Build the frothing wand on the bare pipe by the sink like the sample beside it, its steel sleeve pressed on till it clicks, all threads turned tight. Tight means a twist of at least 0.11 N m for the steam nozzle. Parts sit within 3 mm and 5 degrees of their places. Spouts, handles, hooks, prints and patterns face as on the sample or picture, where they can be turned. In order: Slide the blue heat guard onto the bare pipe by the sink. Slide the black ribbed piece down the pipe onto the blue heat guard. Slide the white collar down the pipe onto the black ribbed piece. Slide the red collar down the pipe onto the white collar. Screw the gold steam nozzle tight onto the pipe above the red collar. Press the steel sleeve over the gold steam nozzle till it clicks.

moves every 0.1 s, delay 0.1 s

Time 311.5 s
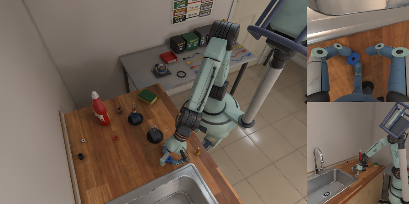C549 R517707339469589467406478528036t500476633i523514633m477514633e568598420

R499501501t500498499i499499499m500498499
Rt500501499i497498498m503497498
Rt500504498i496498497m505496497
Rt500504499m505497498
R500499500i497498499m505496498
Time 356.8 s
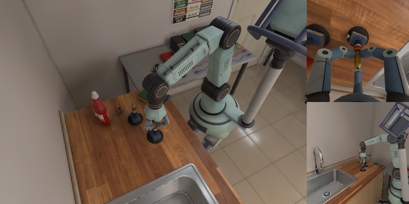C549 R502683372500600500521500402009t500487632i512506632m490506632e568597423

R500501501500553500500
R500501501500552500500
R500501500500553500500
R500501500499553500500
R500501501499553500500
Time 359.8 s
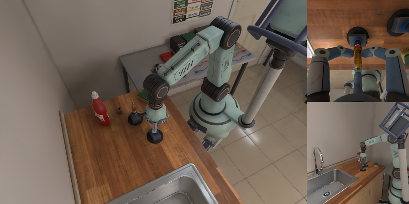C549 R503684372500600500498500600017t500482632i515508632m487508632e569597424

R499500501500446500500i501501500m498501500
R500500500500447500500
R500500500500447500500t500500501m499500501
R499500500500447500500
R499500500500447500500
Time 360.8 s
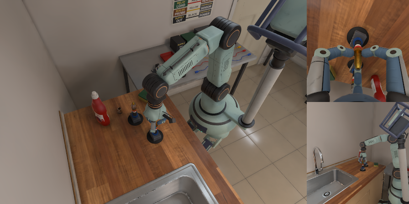C549 R502684372501600499410500456020t500482633i516509632m485509633e569597423

R500500499500447500500
R500500499500447500500
R500500500500447500500
R500500500501447500500
R500500500501447500500
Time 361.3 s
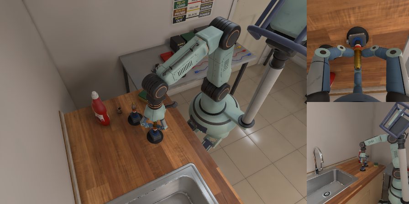C549 R502684372501600500498500400020t500482633i516509632m485509633e568597423

R501500499500446500500
R501500499500447500500
R501500500500447500500
R500500500500447500500
R500500500500447500500
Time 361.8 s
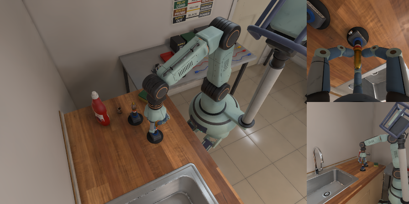C549 R503684372500600500577500437020t500482633i516509632m485509633e568597423

R501500500500447500500
R501500500500448500500
R500500500500452500500
R500500501500458500500
R500500501500475500500
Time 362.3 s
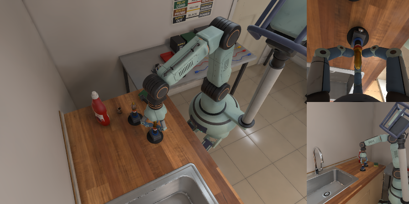C549 R503684372500600500597500526020t500482633i516509632m485509633e568597423

R500500500
R500500500500499500500
hold
Rt500505500i496498501m505497500
R500500500500501500500
R500500500500504500500t500505500i496498500
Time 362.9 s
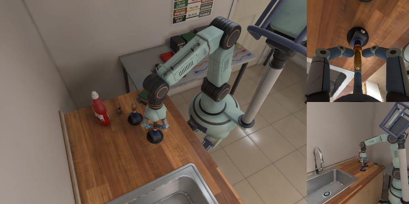C549 R503684372500600500592500540018t500483633i515509632m485508633e569597423

R500500500500514500500t500500499i495497500m505497500
R500500500500526500500t500503498i496498497m504498497
R500500500500539500500t500508494i490494492m510494492
R499501499500548500500t500513491i484492486m515491486
R500500499500552500500t500513490i483491485m516490485
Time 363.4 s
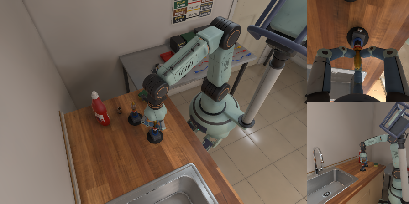C549 R503684372500600500600500504010t500486633i512506633m490507633e568597423

R500499500500553500500t500512492
R500499500500553500500i483492487
R500499500500553500500m515489486
R500500500500553500500
R499500500500553500500
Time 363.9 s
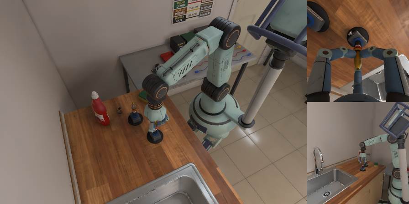C549 R503684372501600500558500418009t500487632i512506632m490506632e568597423

R499500500500553500500
R500500500500553500500
R500499500500554500500
R500499500500553500500
R500500501500552500500
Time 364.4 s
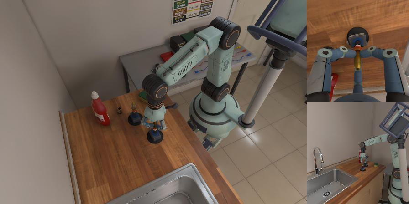C549 R502684372501600500462500408009t500487632i511506632m490506632e568597423

R500500501500553501500
R500499501500554501500
R500499501499554500500
R500500501499553500500
R500500501500553500500
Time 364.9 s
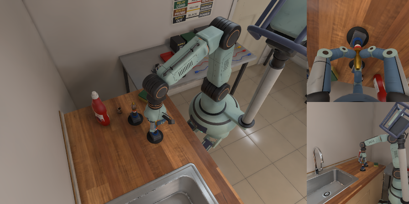C549 R502684372500600499402500481009t500487632i511506632m490506632e568597423

R501500500500553500500
R501500500500554500500
R501499500500554500500
R501499500500554500500
R501500500500553501500
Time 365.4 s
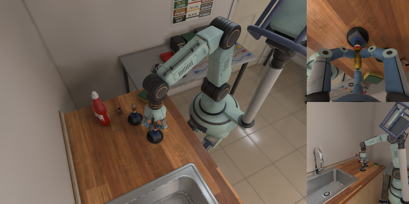C549 R503684372500600500432500573009t500487632i511506632m490506632e569597423

R501500500500553501500
R501499500499553500500m515488485
R501499500499553500500
R501500500500550500500
R501499499500543500500
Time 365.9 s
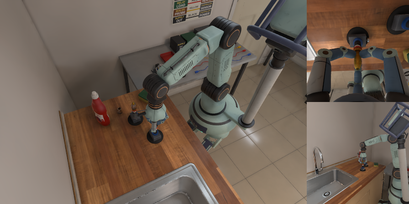C549 R503684372500600500523500597009t500487632i511506632m490506632e569597424

R500499499500525500500
R500499500500509500500
hold
hold
hold
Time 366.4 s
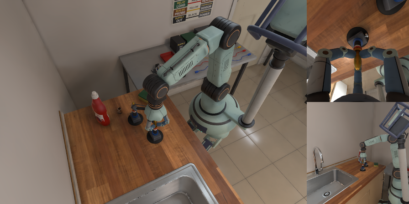C549 R503684372500600500560500580009t500487632i511506632m490506632e569597423

hold
hold
R501498500
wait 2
R501498500500499500500t500506496i491496494m508493493
R501498500500496500500t500499500i499500500m501500500
R500499500500486500500t500498500i502501500m498501500
R500499500500475500500t500496500i503502500m496502500
R500500500500462500500i503501499m497502499
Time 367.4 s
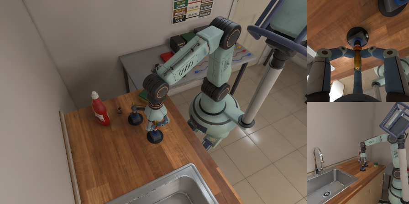C549 R503684372500600500552500585012t500485633i512507633m488506633e569597423

R500500501500452500500
R500500501500448500500i501501500m498501500
R500500500500447500500i501501500
R499500500500447500500m499501500
R499500500500447500500
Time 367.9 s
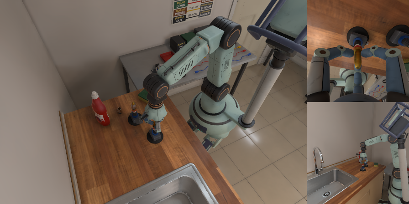C549 R503684372500600500468500595019t500482632i515508632m485508632e569597424

R500500500500447500500
R500500500500447500500
R499500500500447500500
R499500500500447500500
R500500500501447500500
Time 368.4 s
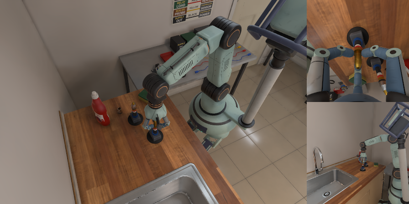C549 R503684372500600499403500525020t500482633i516509632m485509632e569597424

R500500500501446500500
R499500500500447500500
R499500500500447500500
R500500499500448500500
R501500499500447500500
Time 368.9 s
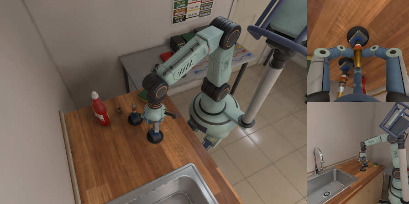C549 R502684372500600499427500432020t500482633i516509632m485509632e568597423

R500500499501447500500
R500500500501447500500
R500500500500447499500
R501500500500447500500
R501500499500447500500
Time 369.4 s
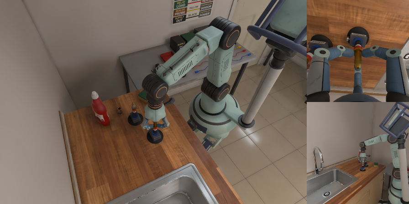C549 R502684372501600500518500402020t500482633i516509632m485509632e568597423

R501500499500446500500
R500501500500447500500
R500500500500447500500
R501500500501446500500
R501500500501448500500
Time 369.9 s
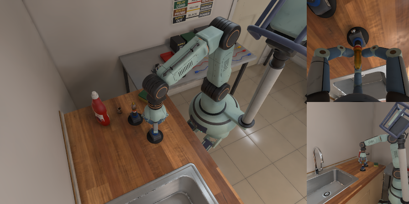C549 R503684372500600500593500462020t500482633i516509632m485509632e568597423

R500500501500451500500
R500500501500459500500
R500500500500475500500
hold
R500500500
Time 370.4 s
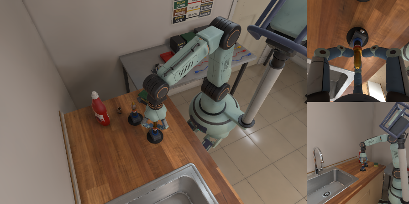C549 R503684372500600501592500538020t500482633i516509632m485509632e568597423

R500500500500500500500
hold
R500500500t500505500i496498500m504498500
R500500500500501500500
R500500500500504500500t500505500i496498500m504498500
R500500500500514500500t500499500i496498500m504497500
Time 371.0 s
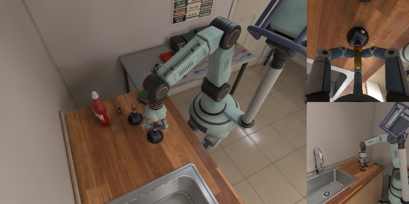C549 R503684372500600500592500538013t500485633i513507633m488508632e568597423

R500500500500526500500i500501500m504497500
R500500500500539500500t500503498i496498498m503498498
R500500500500547500500t500509495i490495493m508495493
R499501500500552500500t500514491i484491487m513491487
R499500500500553501500t500514491i484490486m515490486
